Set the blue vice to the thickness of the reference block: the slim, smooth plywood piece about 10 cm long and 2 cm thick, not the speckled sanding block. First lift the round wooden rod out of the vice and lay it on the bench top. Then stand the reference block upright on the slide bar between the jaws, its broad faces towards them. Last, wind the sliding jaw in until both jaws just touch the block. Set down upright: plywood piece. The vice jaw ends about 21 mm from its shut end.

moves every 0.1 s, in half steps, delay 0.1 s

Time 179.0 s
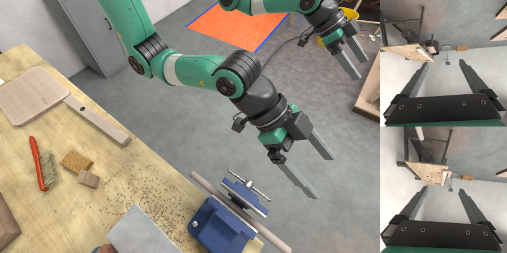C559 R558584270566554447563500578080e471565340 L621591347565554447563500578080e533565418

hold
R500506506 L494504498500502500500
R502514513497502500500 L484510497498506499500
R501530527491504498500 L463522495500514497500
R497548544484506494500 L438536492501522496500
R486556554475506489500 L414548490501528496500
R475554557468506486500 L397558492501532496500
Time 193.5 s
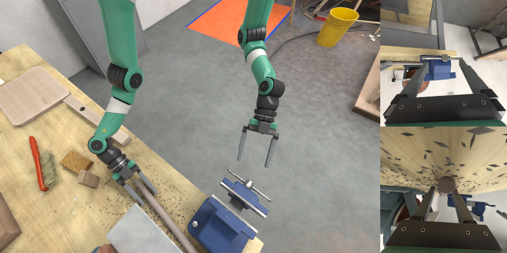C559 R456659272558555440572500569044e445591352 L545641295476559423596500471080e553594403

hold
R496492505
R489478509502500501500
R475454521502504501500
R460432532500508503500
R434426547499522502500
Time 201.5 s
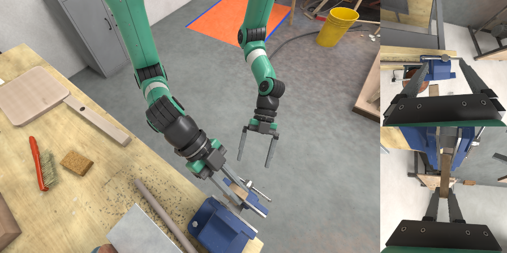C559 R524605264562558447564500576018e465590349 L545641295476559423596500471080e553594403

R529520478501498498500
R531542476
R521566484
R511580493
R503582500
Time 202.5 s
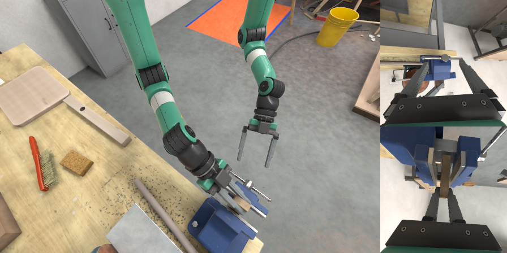C559 R529625260563557448564499577018e467590348 L545641295476559423596500471080e553594403

hold
hold
R500500500500500500522
hold
hold
hold
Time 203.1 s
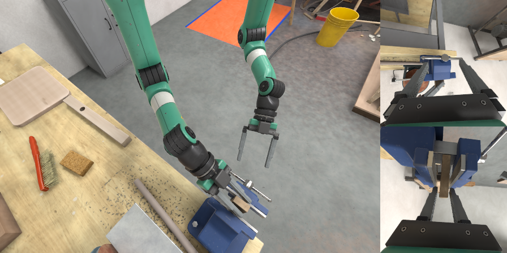C559 R529626260563557448564500577038e467590348 L545641295476559423596500471080e553594403

hold
hold
R491494508500500500540 L494498495500500500460
R480488517 L488494487500502500460
R459480533 L474490475500502500460
R442472547 L466486469500502500460
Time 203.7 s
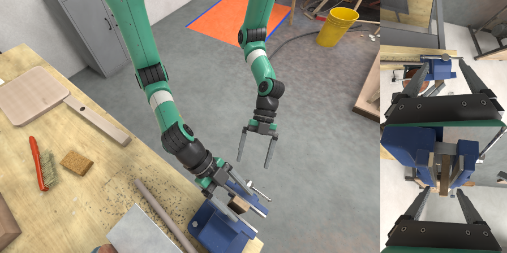C559 R527625262563558448564500577076e466590349 L543641294476559423596500470071e553594402

R430466558 L468486470500502500460
R429464563 L474488475500502500460
R443470552 L486494486500502500466
R459478536
R479488519
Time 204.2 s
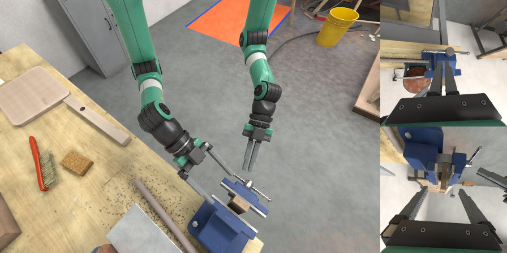C559 R514618273563558448564500577080e460593361 L538639289475559423595500469000e553594397

R491494508
hold
hold
L484504494497502500500
L468510489495504503500
L454522493495506503500
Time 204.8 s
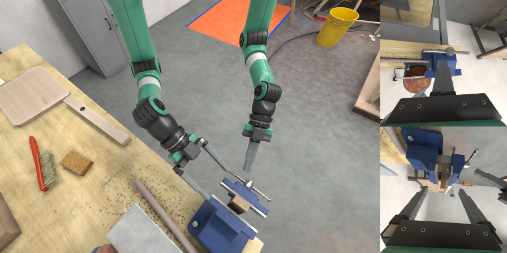C559 R512617274563557448564500577080e459594364 L538639288475558423595500469000e553594397

L451538503496508505500
L454566514503508503500
L466590516510508501500
L492608501517504499500
L516618484522500495500
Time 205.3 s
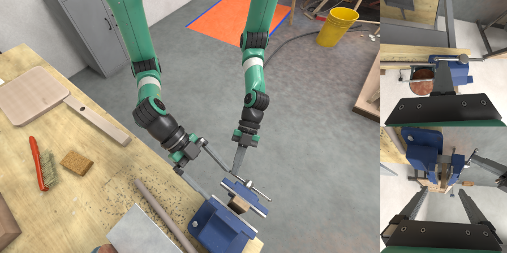C559 R512617274563557448564500577080e459594364 L529648288470557424593501464000e553594394

L545606462524494494500
L567584442521490491500
L589544423512486492500
L597508417505484491500
L596466421495484493500
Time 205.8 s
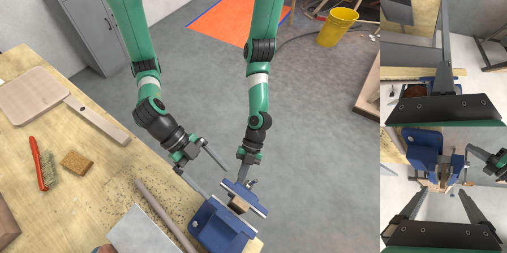C559 R512617274563557448564500577080e459594364 L538667280475568431595502468000e553590373

L585432428488486495500
L564400446480490499500
L541382464476494501500
L509370489472498502500
L477370512472504505500
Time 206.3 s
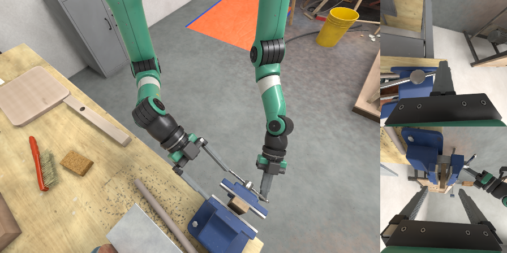C559 R512617274563558448564499577080e459594364 L552655269482563424597498475000e557589370

L445388537474508506500
R498500499 L422414555479512509500
L405452569488516508500
L399488577496516507500
L403532575505516504500
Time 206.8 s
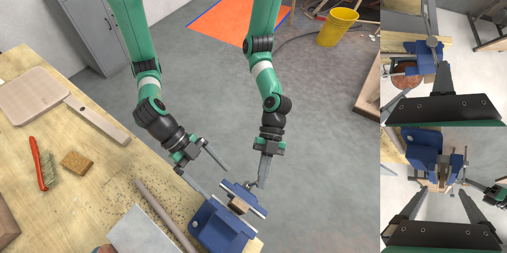C559 R512617274563557448564499577080e459594364 L543635276476549416596498471000e554594388

L411566569513514503500
L434600554520512501500
L459620536525508498500
L492630512529502496500
L522630490529498493500
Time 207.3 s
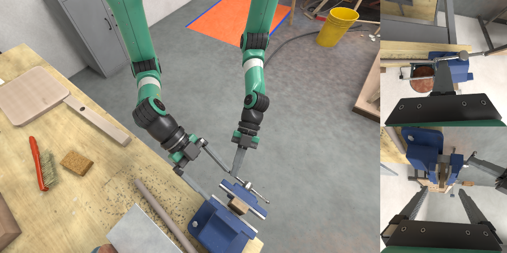C559 R512617274563557448564500577080e459594364 L527647286469555422593501463000e553594392

L551612467528492492500
L575580443519488490500
L590540427512486492500
L597504419504484493500
L593464424495484493500
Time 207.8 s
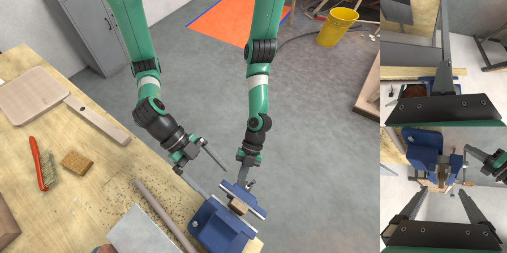C559 R511617274563557448564500577080e459594364 L537667279475568431595502468000e553589371

L583430429487486494500
L561400447480490499500
L538380467476494501500
L508370491472498502500
L473370514472504505500
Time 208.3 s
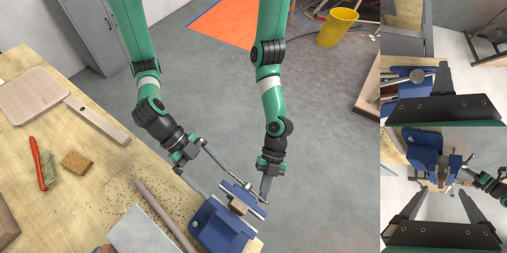C559 R512617274563558448564499577080e459594364 L552654267482563424597498475000e557588368

L441390539474508506500
L418416557479512509500
L402454572488516508500
L397492578496518507500
L403534575506516505500
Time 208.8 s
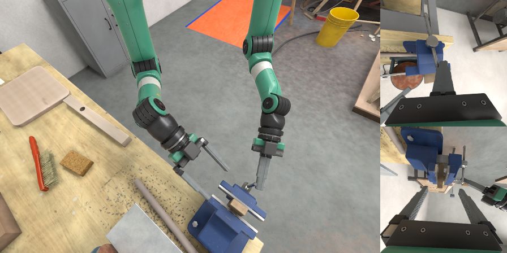C559 R512617274563557448564499577080e459594364 L541634275476549416596497471000e554593387

L411570569513514503500
L435602552520510501500
L463624534525506498500
L495630509529502496500
L523630488531498495500
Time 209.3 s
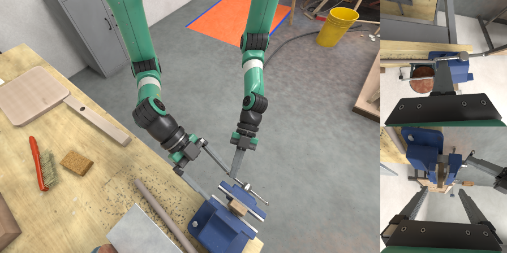C559 R512617274563557448564500577080e459594364 L526647285469555422593501463000e553594391

L552610466528492492500
L576578441521488491500
L592538426511486491500
L598500421504484493500
L592460426495486493500
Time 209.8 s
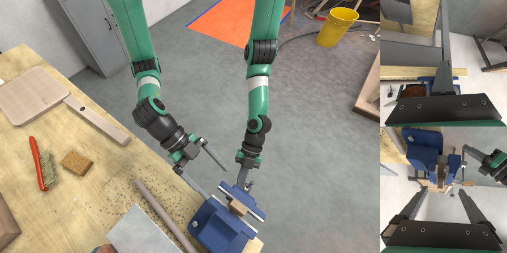C559 R511617274563557448564500577080e459594364 L536667277475568431595503468000e553589369

L581426432485488496500
L558398450479490498500
L536380467473494501500
L504370493472498502500
L471374515472504505500
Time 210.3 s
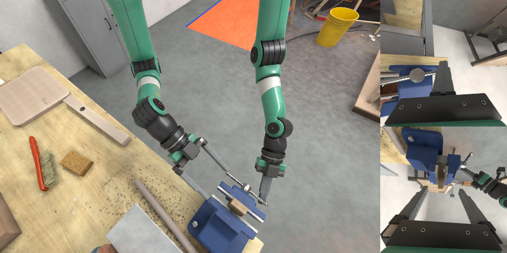C559 R512617274563558448564499577080e459594364 L551654266482562424597498475000e557588367

L446398536478508508500
L432428547484510507500
L433462548490510505500
L440484543496510505500
L456500531
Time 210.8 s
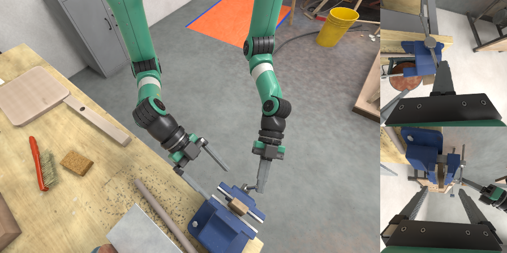C559 R512617274563557448564499577080e459594364 L542635273477550417596497471000e554593384

L470504520
L480506512
hold
hold
L496500502
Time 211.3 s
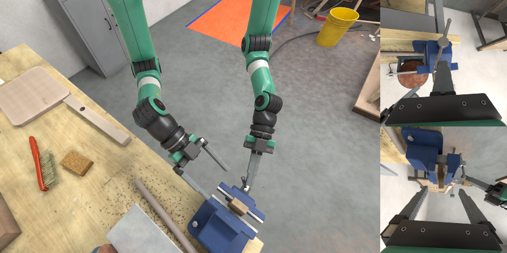C559 R512617274563557448564500577080e459594364 L537635276474549417595498469000e553594388

hold
hold
L502492510
L509484523
L525472548497502503500
L543466567493502505540
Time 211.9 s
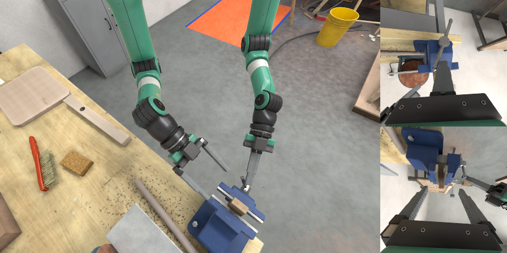C559 R512617274563557448564500577080e459594364 L537634278473549417595498469000e553594389

L558466580489504507540
L564472583485506508540
L554480566484504507540
L539486546485504506540
L521492525492502504534
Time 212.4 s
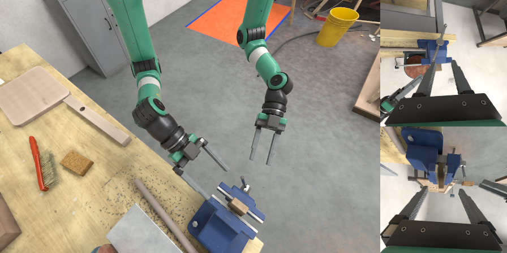C559 R512617274563557448564499577080e459594364 L547628293469542415594500466046e552594404

hold
L503498503
hold
hold
hold
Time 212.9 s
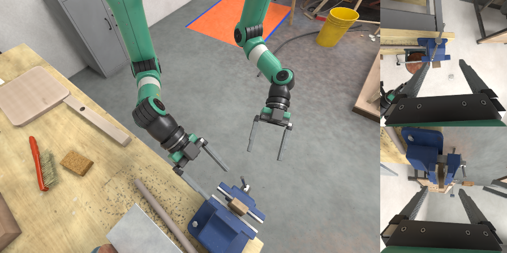C559 R512617274563557448564500577080e459594364 L550627296468539414594500465080e550594406

hold
hold
hold
hold
hold
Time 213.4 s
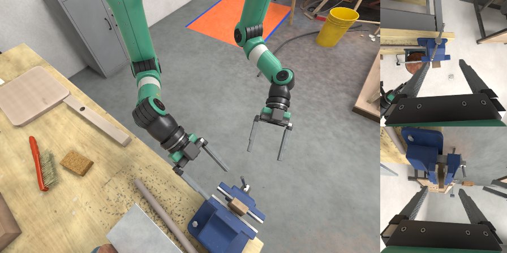C559 R512617274563557448564500577080e459594364 L550627296468539414594500465080e550594406

done
